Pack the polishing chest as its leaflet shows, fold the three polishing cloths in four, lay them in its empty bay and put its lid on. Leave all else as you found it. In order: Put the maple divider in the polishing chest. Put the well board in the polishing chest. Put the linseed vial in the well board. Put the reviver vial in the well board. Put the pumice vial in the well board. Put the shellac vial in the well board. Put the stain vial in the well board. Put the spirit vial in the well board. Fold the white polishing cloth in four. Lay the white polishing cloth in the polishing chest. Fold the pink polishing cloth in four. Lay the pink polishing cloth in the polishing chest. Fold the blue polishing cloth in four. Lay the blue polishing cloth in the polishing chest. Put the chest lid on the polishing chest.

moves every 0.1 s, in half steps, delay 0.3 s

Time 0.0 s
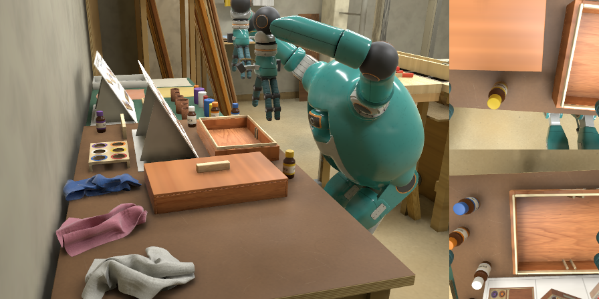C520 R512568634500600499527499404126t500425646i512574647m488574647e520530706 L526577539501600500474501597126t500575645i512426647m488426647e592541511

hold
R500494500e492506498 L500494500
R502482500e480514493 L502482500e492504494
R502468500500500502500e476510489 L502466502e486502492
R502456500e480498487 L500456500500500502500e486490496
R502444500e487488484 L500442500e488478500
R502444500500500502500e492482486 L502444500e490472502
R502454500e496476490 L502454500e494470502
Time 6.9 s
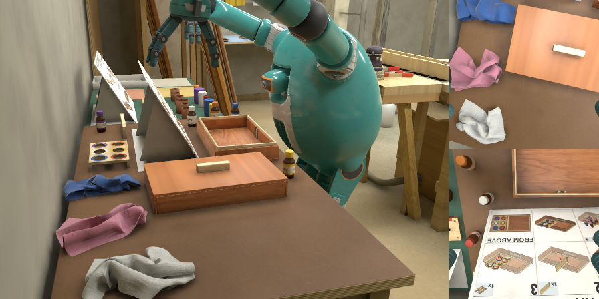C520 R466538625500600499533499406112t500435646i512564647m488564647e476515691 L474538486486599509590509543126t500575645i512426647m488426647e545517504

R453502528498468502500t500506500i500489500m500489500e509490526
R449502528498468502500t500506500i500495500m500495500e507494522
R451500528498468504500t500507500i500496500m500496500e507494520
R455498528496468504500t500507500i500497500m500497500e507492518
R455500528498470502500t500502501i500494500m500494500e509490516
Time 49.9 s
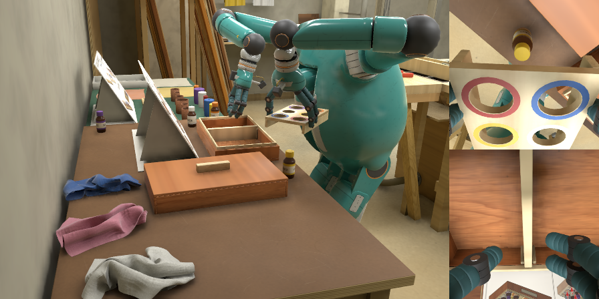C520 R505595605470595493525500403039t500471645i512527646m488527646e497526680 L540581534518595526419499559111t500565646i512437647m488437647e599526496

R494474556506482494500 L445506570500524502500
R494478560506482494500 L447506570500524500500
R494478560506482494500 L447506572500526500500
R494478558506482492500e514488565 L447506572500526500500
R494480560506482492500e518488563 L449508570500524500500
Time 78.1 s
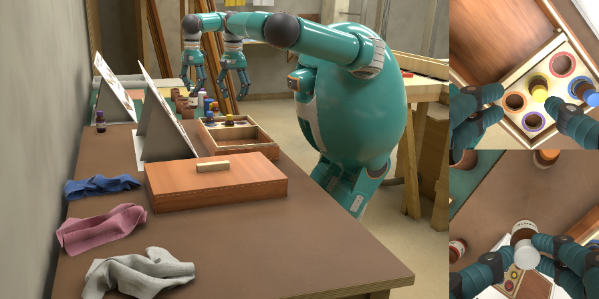C520 R469586652500600500586500450014t500484645i512515646m488516647e502531719 L507582602500600500414500550037t500528646i512474647m488474647e537524534

R539494485 L520480439
R543496483 L520482439
R543496483 L520486439
R543498483 L520488439
R543498481 L520492439
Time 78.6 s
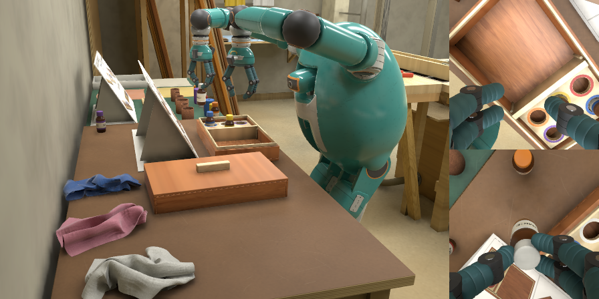C520 R479583648500600500586500450014t500484645i512514646m488516647e503528719 L512577584500600500414500550037t500528646i512474647m488474647e548523520

R541498479 L518496437
R537498477 L518496437502500500500
R533500471 L520496437e559498464
R529500467 L520498437e559496468
R525502465 L520498437
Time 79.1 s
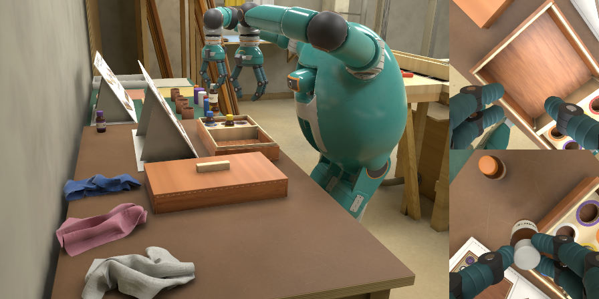C520 R490582642500600500586500450014t500484645i512514646m488516647e502528717 L518575567499600500414499550037t500528646i512474647m488474647e562523509

R521504463 L520498437
R519506463 L520498437
R517508465 L520496437
R513516470e493500474 L520496437
R511522478 L520496437
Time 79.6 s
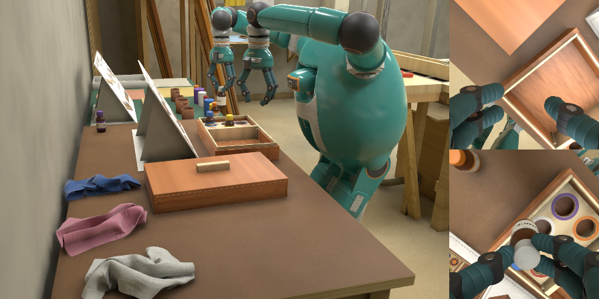C520 R497583633500600500587500450014t500484645i512514646m488516647e499527708 L523574550500600501414499551037t500528646i512474647m488474647e578524501

R508530486 L518498437
R504536494 L518498439
R502534498 L516498451
R500524500 L511498464
R500514500 L505498482
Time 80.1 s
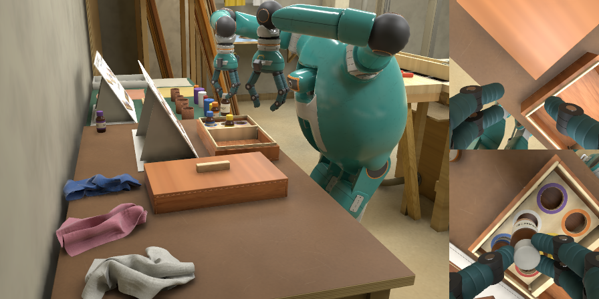C520 R499591628500600500586500450014t500484645i512514646m488516647e497530703 L529574533500600501414499550037t500528646i512474647m488474647e593524497

hold
L500500500
hold
hold
R500504500
R500508498
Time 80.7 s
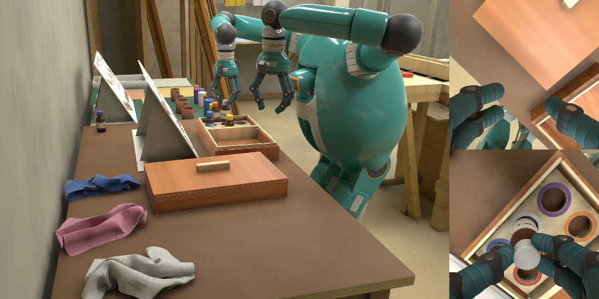C520 R499594628500600500586500450014t500484645i512514646m488516647e497532703 L530573530500600500414500550037t500528646i512474647m488474647e597524497

R500510498
R500510500
R500510502
R500510500
R500510500
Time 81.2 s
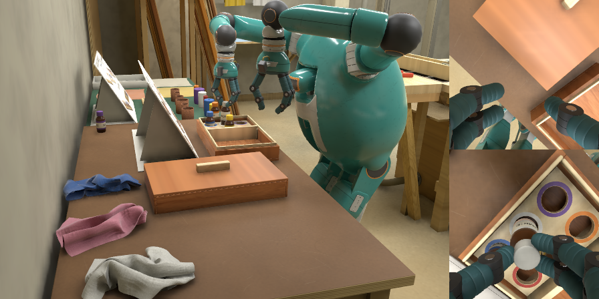C520 R499596628500600500586500450014t500484645i512514646m488516647e497533703 L530573529500600500414500550037t500528646i512474647m488474647e597524497

R500510500
R500510500
R500510500
R500510500
R500510500
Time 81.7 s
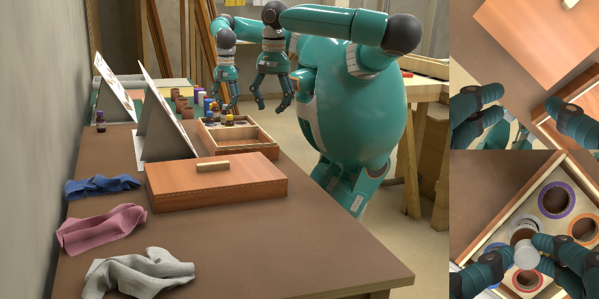C520 R499598628500600500586500450014t500484645i512514646m488516647e497535703 L530573530500600500414500550037t500528646i512474647m488474647e597524497

R500510500
R500510500i500488495
R500510500
R500510500
R502510500
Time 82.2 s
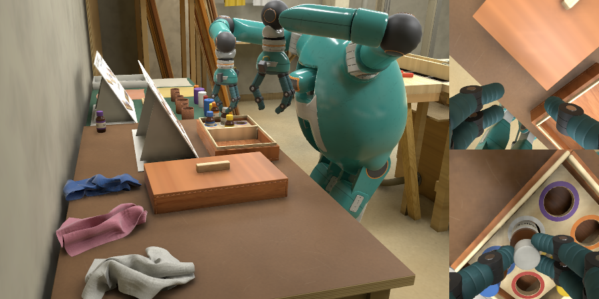C520 R499601628500600500586500450014t500484645i512514646m488516647e496536703 L530573530500600500414500550037t500528646i512474647m488474647e597524497

R502510500
R500506500
R500500500
hold
hold
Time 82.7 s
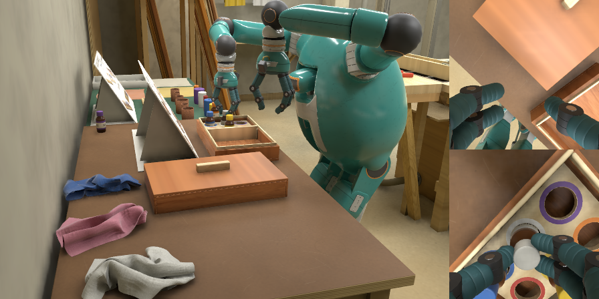C520 R499603628500600500586500450014t500484645i512514646m488516647e496538703 L530573530500600500414500550037t500528646i512474647m488474647e597524497

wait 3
Rt500514494i500489495m500487495
Rt500507498i500495498m500494498
Rt500499500i500501500m500501500
Rt500498500i500502500m500502500
Rt500497500i500503500m500503500
Rt500497500i500504500m500504500
Rt500491500i500509500m500508500
Rm500508500
Ri500507501
hold
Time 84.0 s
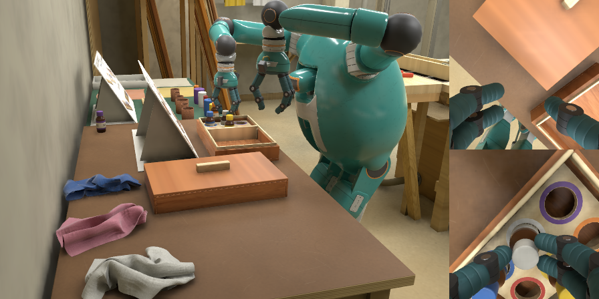C520 R499603628500600500586500450025t500479646i512520646m488521647e496538703 L530573530500600500414500550037t500528646i512474647m488474647e597524497

Ri500502500m500501500
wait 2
R500486500t500498500i500502500m500501500
R500470500
R498452502t500499500i500501500
R498444504500498500500
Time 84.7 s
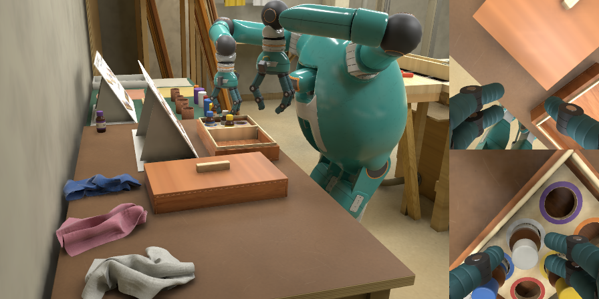C520 R499603628500600500586500450037t500473646i512526646m488527647e496537703 L530573530500600500414500550037t500528646i512474647m488474647e597524497

R498448514
R493462526
R489478542
R486488554
R484496561
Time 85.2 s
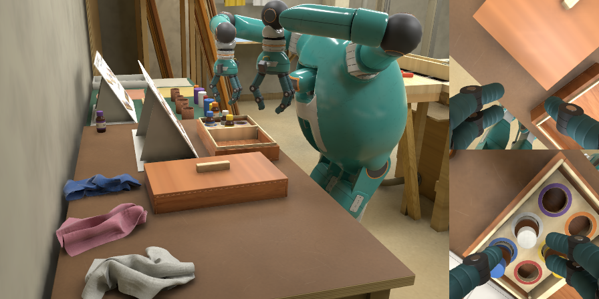C520 R498590631500600500587500451039t500471646i512528646m488527647e498531706 L530573529500600500414500550037t500528646i512474647m488474647e597524497

R484498565500500500500
R484500565e528494561
R484500563e530492559
R484500563
R484500563
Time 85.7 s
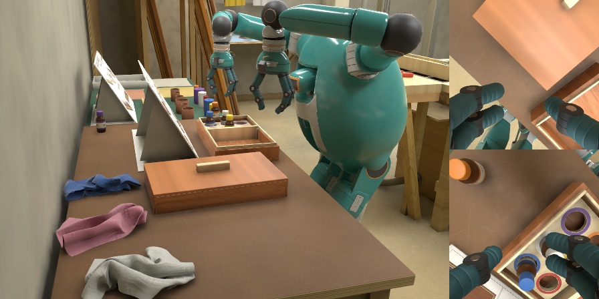C520 R494588646500600500587500451039t500471646i512528646m488527647e504530722 L530573530500600500414500550037t500528646i512474647m488474647e597524497

R484498561
R486502562
R486512554
R489520542
R493526522
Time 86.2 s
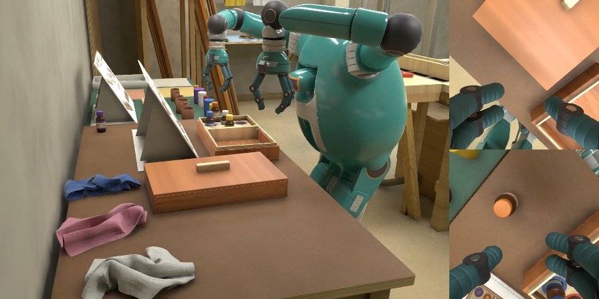C520 R490588663500600500587500451039t500471646i512528646m488527647e512530736 L530573530500600500414500550037t500528646i512474647m488474647e597524497

R498528506
R500518498
hold
hold
R500500500
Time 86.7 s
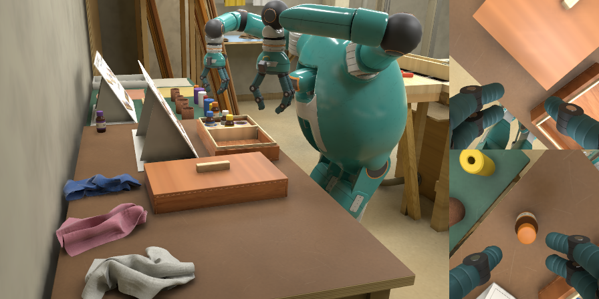C520 R488594670500600500587500451039t500471646i512528646m488527647e515532740 L530573530500600500414500550037t500528646i512474647m488474647e597524497

R500502500
R500506500
R500512500
R500520500
R502524500
R502526500
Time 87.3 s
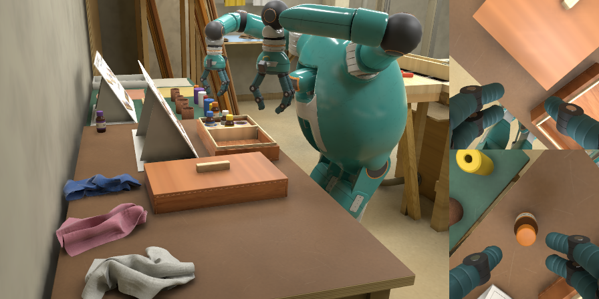C520 R488595670500600500587500450039t500471646i512528646m488527647e515533740 L530573530500600500414500550037t500528646i512474647m488474647e597524497

R500528500
R500528500e496504496
R502528500
R500522500
R500514500
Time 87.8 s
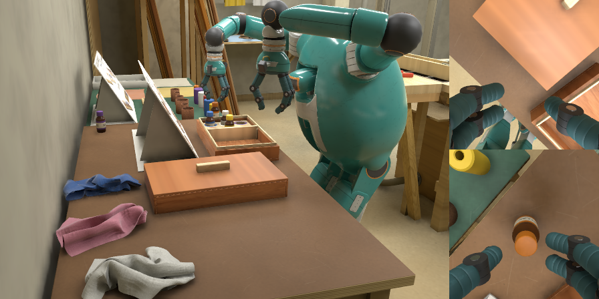C520 R488602670500600500587500450039t500471646i512528646m488527647e514535740 L530573530500600500414500550037t500528646i512474647m488474647e597524497

R500508500
hold
hold
hold
Rt500506500i500495500m500495500
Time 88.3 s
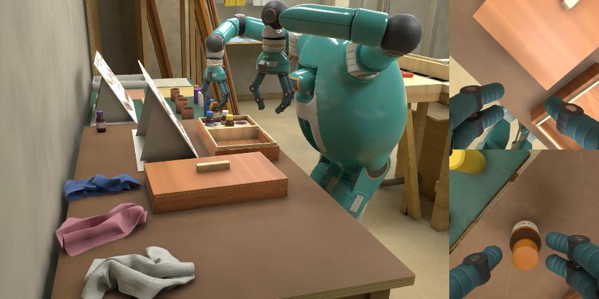C520 R488606670500600500587500450039t500471646i512528646m488527647e513536740 L530573530500600500414500550037t500528646i512474647m488474647e597524497

hold
Rm500495500
Rt500506500i500495500m500494500
Rt500506500i500495500m500495500
Ri500495500m500494500
Rt500506500i500495500m500494500
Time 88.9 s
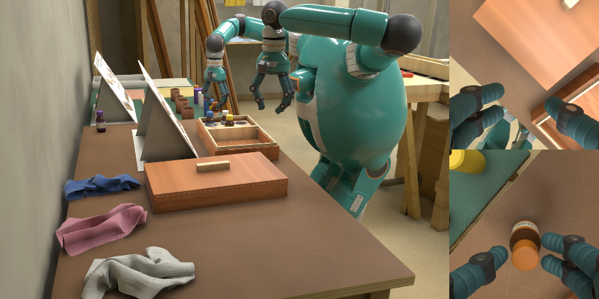C520 R488606670500600500587500450028t500478646i512522646m488522647e513536740 L530573530500600500414500550037t500528646i512474647m488474647e597524497

Rt500506500i500495500m500494500
Rt500500499i500495500m500499499
Rt500502499i500499500m500498499
Rt500508497i500496499m500493498
Rt500515495i500493497m500489497
